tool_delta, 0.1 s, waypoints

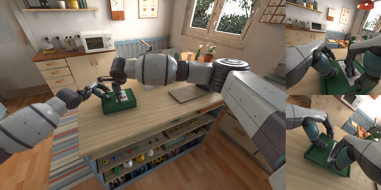R -158 462 570, 4 99 -12, -32 12 94, 13, tips 21 39 153, 30 71 153, 6 74 153. L -239 456 610, 62 68 38, 33 21 -92, 35, tips 21 -30 153, 30 -86 155, 5 -86 155. Base. Head -19 38. Camera 550, 0 61 79, 100 0 0

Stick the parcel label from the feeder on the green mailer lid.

R500543500500500500509t500500500i500510503m500508503 L490501510498499498502t497502500i500500500m498499502 B500500500 E504501
